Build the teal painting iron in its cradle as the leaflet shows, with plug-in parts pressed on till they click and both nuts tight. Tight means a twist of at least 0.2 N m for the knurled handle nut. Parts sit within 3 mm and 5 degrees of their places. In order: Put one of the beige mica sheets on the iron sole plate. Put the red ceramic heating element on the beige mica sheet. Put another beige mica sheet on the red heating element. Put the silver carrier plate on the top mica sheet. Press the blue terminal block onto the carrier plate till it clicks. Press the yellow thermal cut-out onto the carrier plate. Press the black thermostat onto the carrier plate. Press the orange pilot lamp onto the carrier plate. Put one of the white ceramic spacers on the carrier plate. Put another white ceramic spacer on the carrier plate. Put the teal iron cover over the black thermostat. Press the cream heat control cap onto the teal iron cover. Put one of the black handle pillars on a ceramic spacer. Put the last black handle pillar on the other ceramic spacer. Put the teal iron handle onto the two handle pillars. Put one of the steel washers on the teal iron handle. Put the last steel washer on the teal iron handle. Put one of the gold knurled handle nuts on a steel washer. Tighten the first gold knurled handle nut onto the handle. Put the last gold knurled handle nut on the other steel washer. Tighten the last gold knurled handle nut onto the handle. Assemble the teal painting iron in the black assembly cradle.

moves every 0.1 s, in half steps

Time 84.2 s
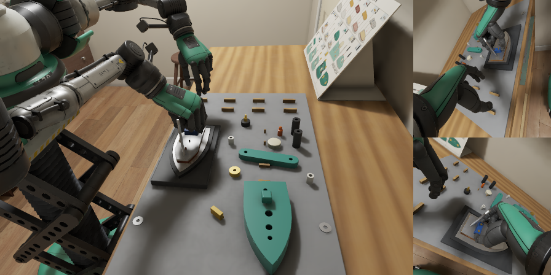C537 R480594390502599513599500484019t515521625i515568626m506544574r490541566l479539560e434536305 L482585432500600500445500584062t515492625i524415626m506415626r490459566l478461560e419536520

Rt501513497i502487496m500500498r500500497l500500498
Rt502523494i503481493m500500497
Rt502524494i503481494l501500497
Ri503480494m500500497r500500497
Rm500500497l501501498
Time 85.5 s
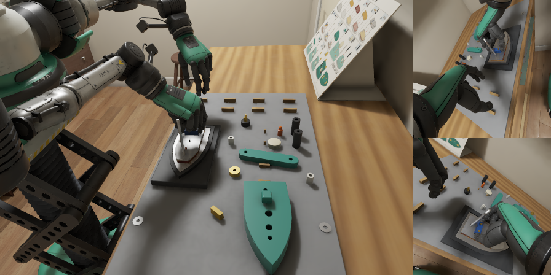C537 R480595390502599513599500484016t515525624i516567626m506544564r490541557l478541552e434536305 L482585432500600500445500584062t515492625i524415626m506415626r490459566l478461560e419536520

R500514500
hold
hold
R500506500
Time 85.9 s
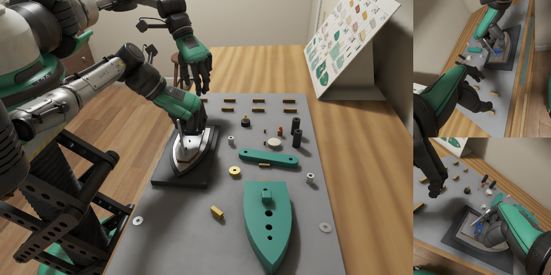C537 R480595390502599513599500484016t515525624i516567626m506545563r490542556l478542551e434536305 L482585432500600500445500584062t515492625i524415626m506415626r490459566l478461560e419536520

R500500500
R500496500
R500492500
hold
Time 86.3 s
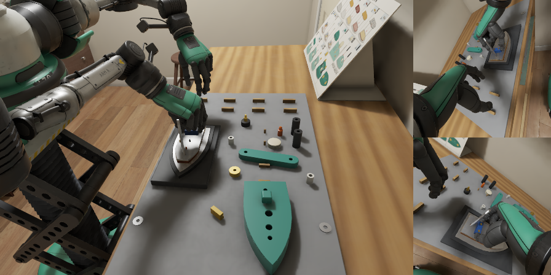C537 R480594390502599513599500484016t515525624i516567626m506545563r490542556l478542551e434536305 L482585432500600500445500584062t515492625i524415626m506415626r490459566l478461560e419536520

hold
hold
R500498500
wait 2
Rt506535486i505466485r500501499
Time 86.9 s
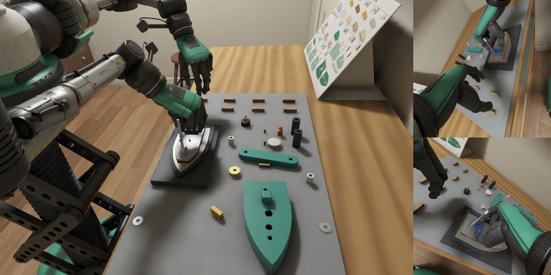C537 R480594390502599513599500484016t515525624i516567626m506545563r490542556l478542551e434536305 L482585432500600500445500584062t515492625i524415626m506415626r490459566l478461560e419536520

hold
R500502500
R500506500
hold
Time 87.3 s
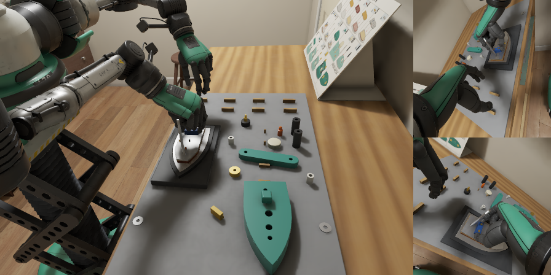C537 R480594390502599513599500484016t515524624i515567625m506545563r490543556l478542551e434536305 L482585432500600500445500584062t515492625i524415626m506415626r490459566l478461560e419536520

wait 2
Rt503519495i503482495
Rt500499500i500499500
Ri500501500
Rt500499500i500501500
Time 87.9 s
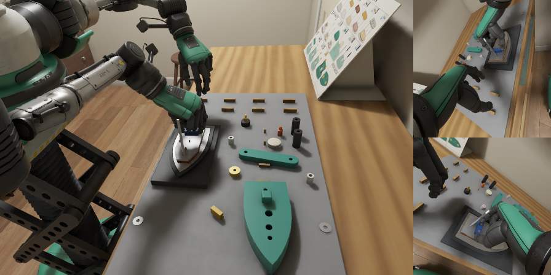C537 R480595390502599513599500484019t514522624i515568626m506545563r490543556l478542551e434536305 L482585432500600500445500584062t515492625i524415626m506415626r490459566l478461560e419536520

Rt500499500i500502500
Rt501498500i500502500
Rt501495500i500507500m500499504r500499504l501498502
Ri500505500m500498507l500499503
Rt500498500m500498508r500498507l501498505
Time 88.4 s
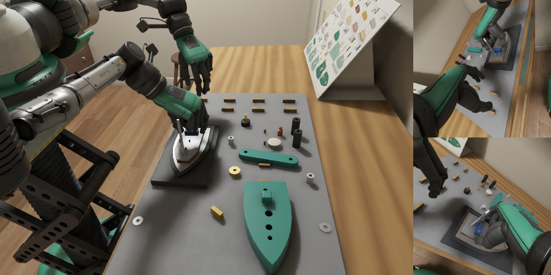C537 R480595390502599513599500484026t515518624i515574626m506543566r490542559l478540553e434536305 L482585432500600500445500584062t515492625i524415626m506415626r490459566l478461560e419536520

Rm500500506l500500504
Rt500501500m500501504r500501503l500499502
Rt500501500m500501503r500500502l500500502
R498488500r500500502
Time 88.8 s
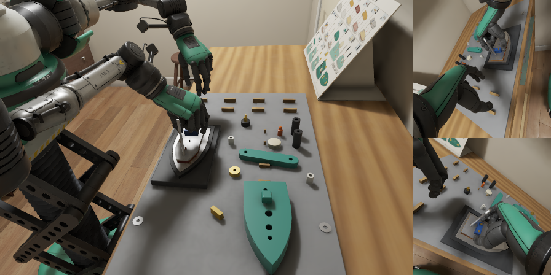C537 R480595390502599513599500484026t515518624i515575626m506543573r490542563l478540557e434536305 L482585432500600500445500584062t515492625i524415626m506415626r490459566l478461560e419536520

R498468500498498500500
R501442496496490499500l501500501e494466491
R503416489493478498500r500499501e485454481
R506406474493470498500l500500501e471454466
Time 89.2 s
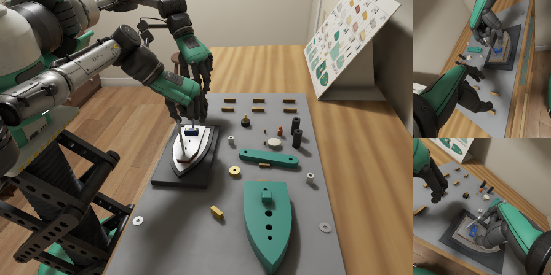C537 R481584389502599510600499492026t515518624i515575626m506543574r490541565l479540558e432530303 L482585432500600500445500584062t515492625i524415626m506415626r490459566l478461560e419536520

R510408456493468498500e461462456
R515424437493468496500l500499501e449476444
R519448417491468496500e441496436
R522472406493466496500e435510436
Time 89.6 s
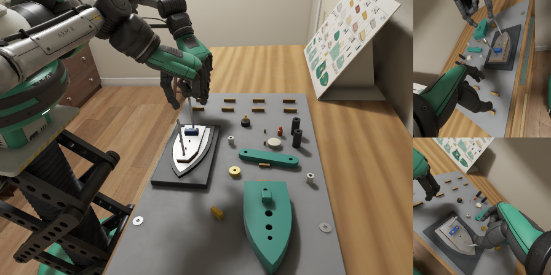C537 R484568376503600505599496515026t515518624i515575626m506544574r490540566l478539559e423525292 L482585432500600500445500584062t515492625i524415626m506415626r490459566l478461560e419536520

R525496399493466496500e432518438
R527516399492468494500e433524446
R525530401492468494500e438526455
R523544408494466493500e444528464
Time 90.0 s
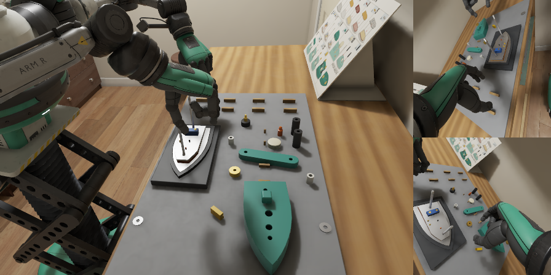C537 R489571355506600500592494538026t515518624i515575626m506544574r490540566l478539560e409530281 L482585432500600500445500584062t515492625i524415626m506415626r490459566l478461560e419536520

R522554414494466491500
R518566422494468491500
R516572432496468491500
R512574448496472493500
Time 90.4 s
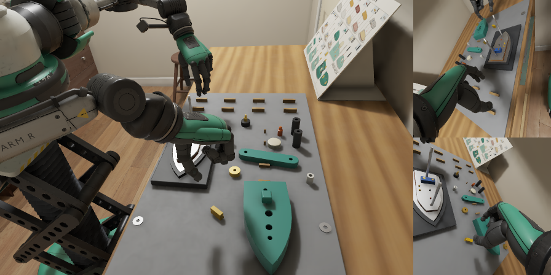C537 R493584339512599499580491559026t515518624i515575626m506544574r490540566l478539560e400536276 L482585432500600500445500584062t515492625i524415626m506415626r490459566l478461560e419536520

R508570465496476493500
R504556483497482495500
R502540493499490496500
R500524500500496498500
